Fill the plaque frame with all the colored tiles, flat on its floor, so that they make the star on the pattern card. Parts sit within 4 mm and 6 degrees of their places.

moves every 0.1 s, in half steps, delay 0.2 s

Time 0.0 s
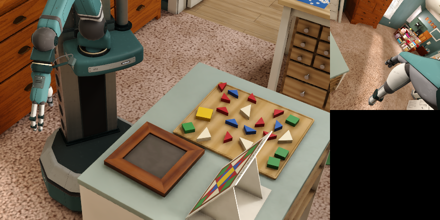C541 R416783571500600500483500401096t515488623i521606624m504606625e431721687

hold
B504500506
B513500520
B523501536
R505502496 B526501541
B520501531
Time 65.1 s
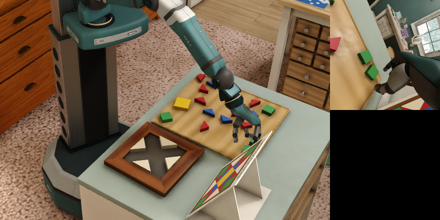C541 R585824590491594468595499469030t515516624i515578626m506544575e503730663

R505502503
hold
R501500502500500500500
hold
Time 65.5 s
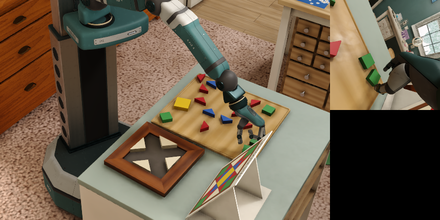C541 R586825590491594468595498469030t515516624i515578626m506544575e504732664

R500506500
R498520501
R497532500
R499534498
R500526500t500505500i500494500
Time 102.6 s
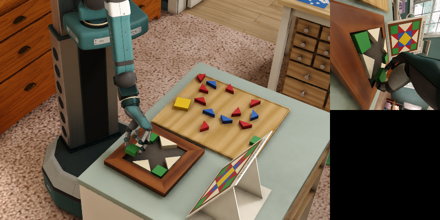C541 R484825577467576444585498447021t514522624i515572625m507545564e464703655

hold
R502502499503502497500
R500506497505504496500
R500512497505504496500
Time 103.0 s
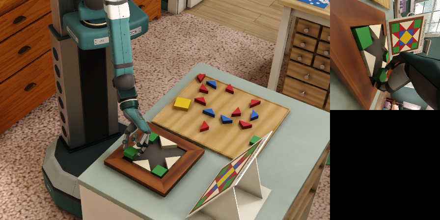C541 R484825577467576444585498447021t514522624i515572625m507545564e464703654

R499518498
R500518500
R500514500t501506499
R497508500
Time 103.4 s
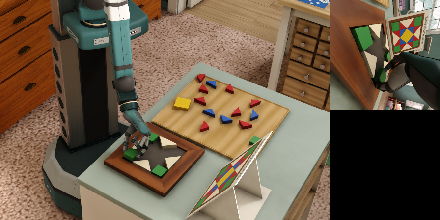C541 R484829577468578446584497445021t514522624i515572625m507545564e464706653

hold
R497502500501500502500
Rt502504499i500495499
R500502500500500500500t501501500i500498500
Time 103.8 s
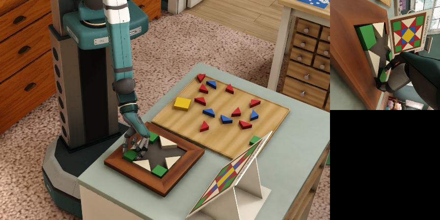C541 R484829577467578446584498445021t514523624i515573625m507545564e464706652

R500502500t500499500i500501500
Rt500497500i500503500
Rt500497500
hold
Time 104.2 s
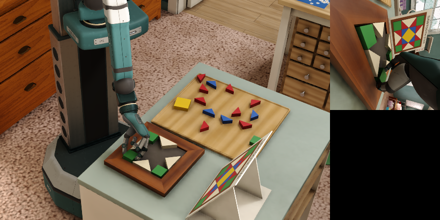C541 R484829577467578446584498445022t513522624i515574625m507545564e464706652

hold
Rt501498500
Rt501497500
hold
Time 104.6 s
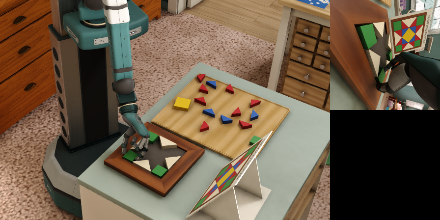C541 R484829577467578446584498445026t513519624i515576625m507545564e464706652

Rt502498501
Rt502498501
hold
R500498500
R500486500
R504470502t502497500i500501500
R527452506502498496500m500499503
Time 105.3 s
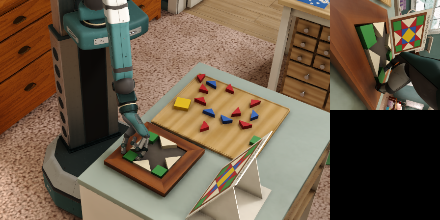C541 R484828577467578447584498445027t514518624i515576625m507545564e464705653

R553448512506496492500t500499500m500500506
R585466518511494491500i500501500m500500506
R610486523514494488500m500500506
R625496524517494485500m500499504
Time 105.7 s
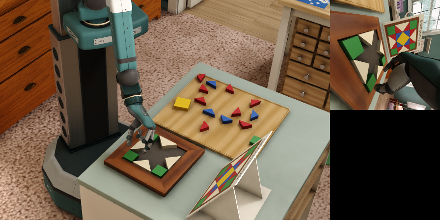C541 R494820579472581449585496447029t515516624i515577625m507544569e466699659

R629498525517494485500
R629498528515494487500m500500502
R629498528516494488500
R630498527516496488500
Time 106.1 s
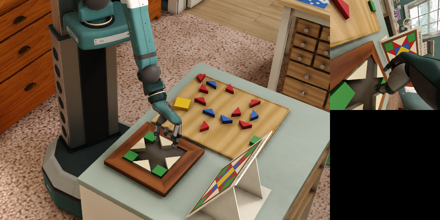C541 R519820584482589457587494450029t515516624i515577625m507543573e476701662

R630498527518498490500
R631500528518498490500
R631498528518498490500
R630500530516500491500
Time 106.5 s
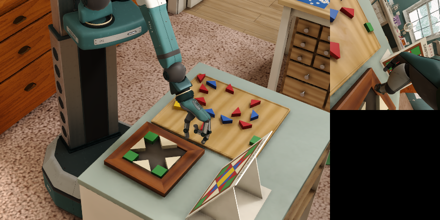C541 R548820591489595470587494451029t515516624i515577625m507544574e486706664

R629500528517500493500
R629500528517502493500
R627500527516502494500
R619512526513502494500
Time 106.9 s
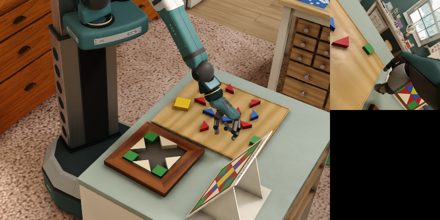C541 R574820597494598482587497450029t515516624i515577625m507544574e497716666

R603522524512502495500
R574528518507502496500
R546524510503500497500
R521514506500500497500
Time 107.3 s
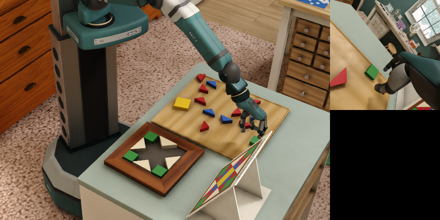C541 R593824601495599490586499449029t515516624i515577625m507544574e506730667

hold
hold
R500500500
R500502500
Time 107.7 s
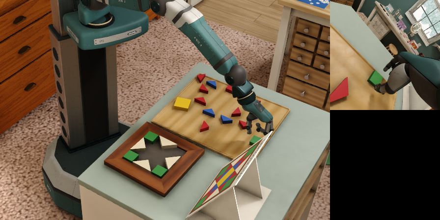C541 R595825601496599490586498449029t515516624i515577625m507544574e508733667

R500514500
R500526500
R502534499
R502530499t500505500i500495500
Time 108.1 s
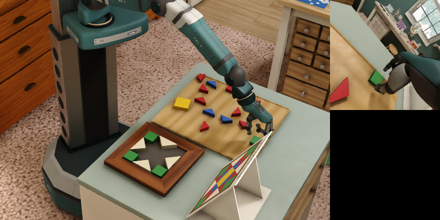C541 R595828601496599490586498449029t515516624i515577625m507544574e508735667

R500520500
Rt500505500i500495500
Ri500498500
Rt501505499i501495499m500500497
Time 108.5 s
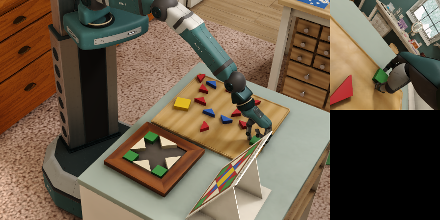C541 R595832601497599490586498449023t515521625i515573625m507544574e509738666

hold
Rt500505499i500495499m500500497
Rm500500497
R498500501498498501500m500500497
R498500501493488504500m500500497
R500500503485478508500m500500497
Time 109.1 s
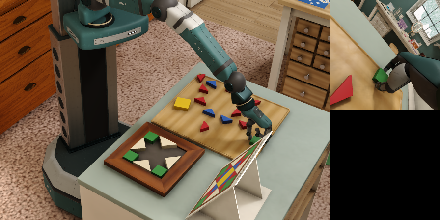C541 R595832601496599490586498449021t515521624i515572625m507544570e509738666

R501502504477468510500
R501502507471462512500
R500502506471464509500
R498502504477474507500
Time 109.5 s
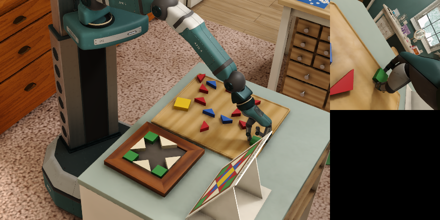C541 R595832601494597477594497465021t515521624i515572625m507544567e509737667

R498502501
R500500500503502500500
hold
hold
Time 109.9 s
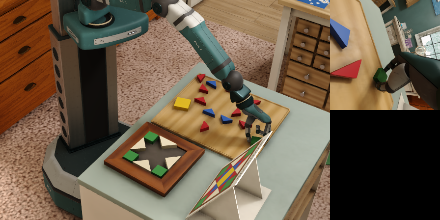C541 R595832602495593464598498480021t515521624i515572625m507544567e509735668

hold
R500484500t500506499i501495499
R499464498i501494499m500500499
R486440496502502499500m500501498
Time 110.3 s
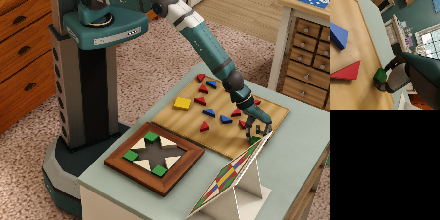C541 R595832602494594466597498478021t515521624i515572625m507544567e509735668

R468432491502506499500
R430450481502510499500
R395478475500514500500
R376496471501518502500
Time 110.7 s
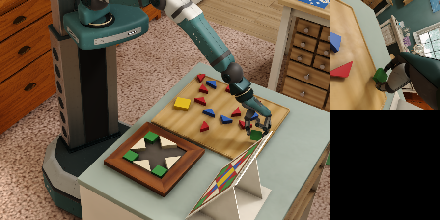C541 R588820600494594466596497474022t515522624i515572625m507545565e504723668

R370500468503520500500
R370500465503520500500
R370500465500520500500
R369500466500522500500
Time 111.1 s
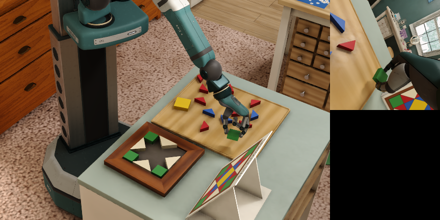C541 R566819595490594468593497463022t515522624i515572625m507545565e494711666

R369502466501522502500
R377510467501520502500
R391520470500516503500
R419526478498510504500
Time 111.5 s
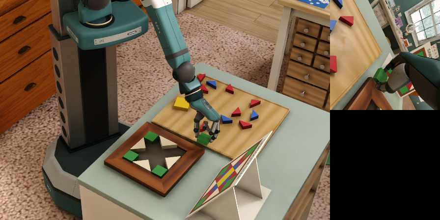C541 R537820588486594470586497448022t515522624i515572625m507545565e483705663

R447524485
R474514491498502501500
hold
hold
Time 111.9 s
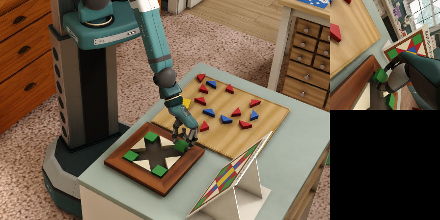C541 R525825584482594470583498444022t515522624i515572625m507545565e479706660

hold
R500506500
R500510500
R500516500
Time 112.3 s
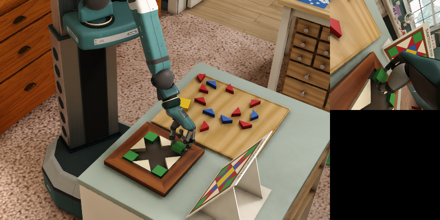C541 R525825584482594470583498444022t515522624i515572625m507545565e479706660

R500518500
R498518501
R500514500
R503508500
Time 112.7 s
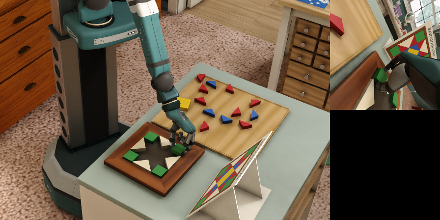C541 R525828584482594470583498444022t515522624i515572625m507545565e480708658

R506502500
hold
Rt501505500i501496500
Rt500502500i500499500
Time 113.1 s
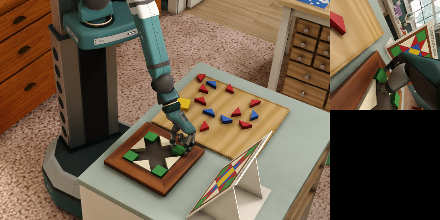C541 R525829584483594470583497444022t515521624i515571625m507545565e481709658

R498502501t500499500i500501500
Rt500497500i500503500
hold
hold
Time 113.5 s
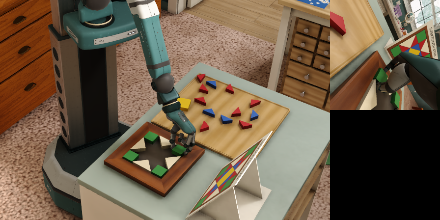C541 R525829585483594470583497444024t515519624i515572625m507545565e480709658

Ri500502500
hold
Ri500503500
R500498500
R500486500
R500470500
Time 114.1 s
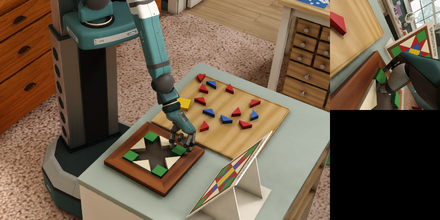C541 R525829585483594470583497444026t514518624i515575625m507545565e480709658

R500458500m500499503
R500462500m500499506
R500476500i500500501m500499507
Rm500500506
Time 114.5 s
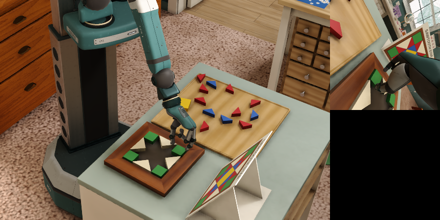C541 R525822585483594470583497444027t515518625i515576625m507544569e479704661

R500498500
hold
hold
Rt500496501i501505501m499500505
Rt500488501i503514501m499501521
